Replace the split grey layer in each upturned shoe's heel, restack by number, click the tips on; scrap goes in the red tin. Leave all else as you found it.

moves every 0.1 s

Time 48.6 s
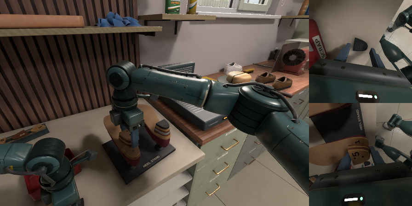C530 R477579335500600500562500422055e549535312 L439614304500600500561500421058e374537274 E500530

R503506502
R500506500
R500505500
R500504499
R500501500
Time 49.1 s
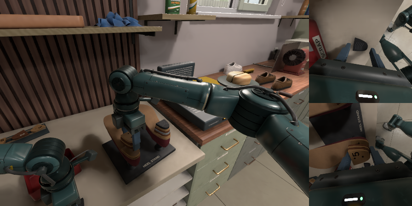C530 R478582335500600500562500422055e549536312 L439614304500600500561500421058e374537274 E500530

hold
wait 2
R500504500
R500509500
R500514500
R500516500 L500501500500500500497
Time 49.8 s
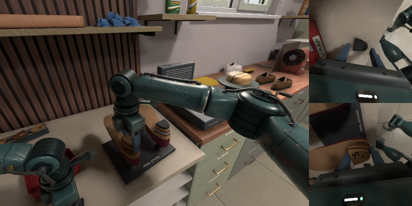C530 R478584336500600500562500422055e550538312 L439614304500600500561500421058e374537275 E500530

R500514500 L500505499
R501509500 L500510499
R500505500 L500513499
R500503500500499500510 L500512500
L499508500
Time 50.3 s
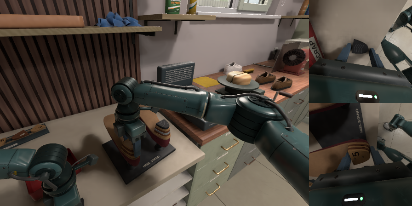C530 R478590336500600500563500422060e550541312 L439619304500600500561500421055e374539275 E500530

R500499500 L500503500500500500482
R500493500 L500501500
R500486500 L500499500
R500477500 L500495500
R501472500 L501488501
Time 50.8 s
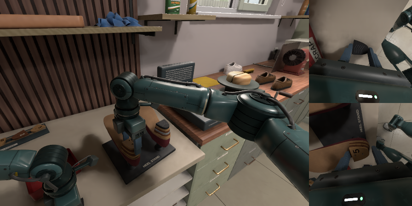C530 R478585336500600500563500422065e550538312 L439619304500600500561500421045e374539275 E500530

R509475499e507485500 L506479505
R521484498e520489500 L512471510
R538491497500501500500e538494499 L521465517
R550496495 L527462522
R556497494 L530460525e526478528
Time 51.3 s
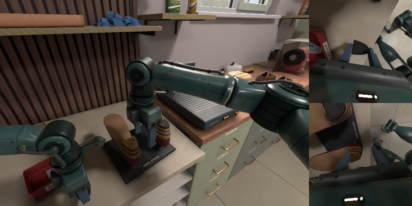C530 R492576334500600501562501422065e563534312 L447603310500600500561500421045e379532282 E500530

R558499493 L531461525e529475527
R559499493 L532462526500499500500e529478525
R559500494 L532463527e530482523
R558499494 L534466528e533485523
R558499494 L536471529e536485522
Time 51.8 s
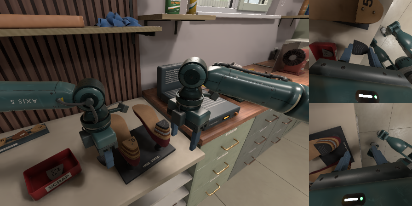C530 R522576331500600501562501422065e591536303 L464584324500600500562500421045e395522295 E500530

R558499494499501500500 L536480529
R558499494 L533488528
R558499494 L524496521
R557499494 L515500513
R554499494 L507501505
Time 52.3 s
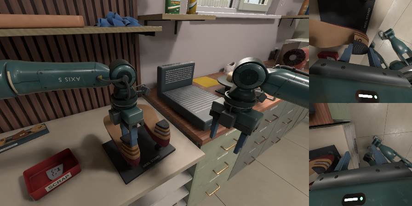C530 R552575328499600500562501421065e613538286 L478578335500600500562500421045e410519303 E500530

R548499495
R535499497 L500501500
R522499498
R510500499
hold
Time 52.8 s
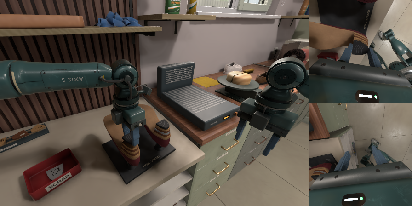C530 R569575327500600500562500421065e621539275 L479579336500600500562500421045e411519304 E500530

hold
hold
L499502500
L499504500
L499506500
L500506500
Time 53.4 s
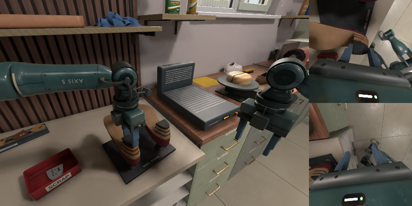C530 R569575327500600500562500421065e621539275 L479580336500600500562500421045e411520304 E500530

L500506500
L500505500
hold
L500501500
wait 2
L500505500
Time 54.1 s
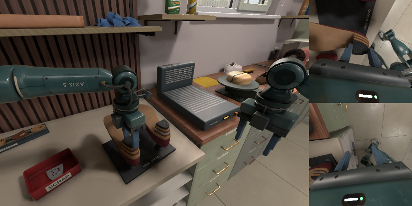C530 R569575327500600500562500421065e621539275 L479582336500600500562500421045e411521304 E500530

L500510500
L499515500
L499519500
L499519500
L499519500
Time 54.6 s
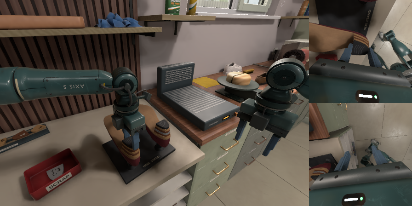C530 R569575327500600500562500421065e621539276 L479583337500600501562501421046e411522305 E500530

R500500502
hold
L499516500
L499512500
L499508500
L499504500
L499501500
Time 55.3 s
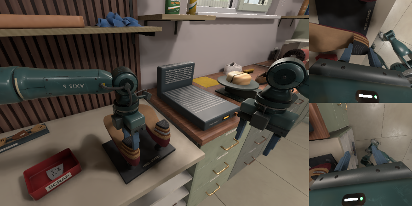C530 R569575327500600500562500421065e621539276 L479583336500600501562500421045e411522304 E500530

L499499500
L499498500
L500499500
hold
hold
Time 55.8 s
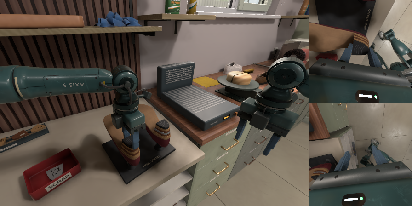C530 R569575327500600500562500421065e621539275 L479582336500600500562500421045e411521304 E500530

hold
L500501500
L500502500
hold
L500501500500500500510
L500500500500500500508
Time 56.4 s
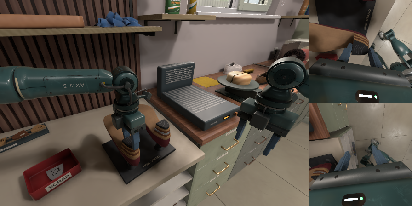C530 R569575327500600500562500421065e621539275 L479583336500600500562500421049e411522304 E500530

hold
hold
L500499500
L500494500
L500489500
L500490501
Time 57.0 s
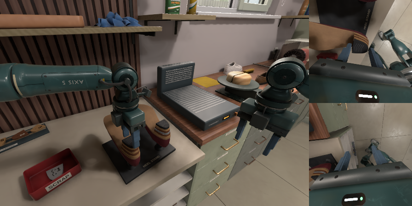C530 R569575327500600500562500421065e621539275 L479580336500600500562500421053e411521304 E500530

hold
hold
hold
L500500499500500500477
hold
hold
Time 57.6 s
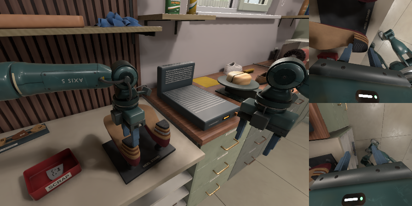C530 R569575327500600500562500421065e621539275 L479579336500600500562500421043e411520304 E500530

hold
hold
hold
L500501500
L500504500
L500508500
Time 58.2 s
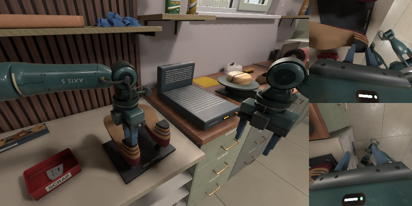C530 R569575327500600500562500421065e621539275 L479580336500600500562500421030e411520304 E500530

L500512500
L499516500
L499521500
L499524500
hold
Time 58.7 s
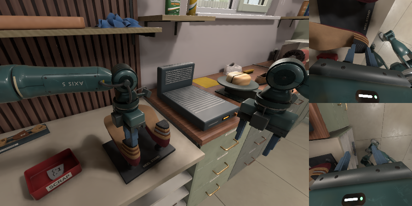C530 R569575327500600500562500421065e621539276 L479581337500600502562501421030e411521305 E500530

hold
L499511500e502501501
L499501500e501496499
L499498500
L499497500500500500523
hold
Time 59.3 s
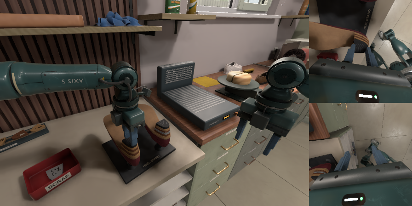C530 R569575327500600500562500421065e621539275 L478580336500600500562500421036e411520304 E500530

hold
hold
L500501500
L500504500
L500507500
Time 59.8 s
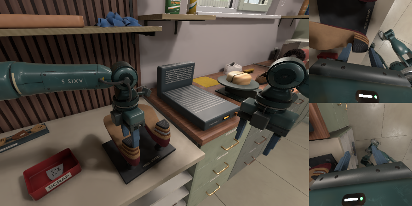C530 R569575327500600500562500421065e621539275 L478580336500600500562500421053e411520304 E500530

L500507500
hold
hold
L500500500500500500484
hold
